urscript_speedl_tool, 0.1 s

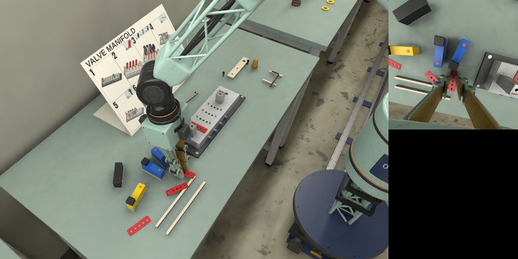R -42 827 506, 15 98 -10, 47 2 88, 21. Camera 1733, 0 78 63, 100 0 0

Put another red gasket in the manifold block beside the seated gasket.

speedl(in_tool([-0.025, 0.018, -0.153, 0.00, 0.00, 0.00]), a=5)
rq_move(233)
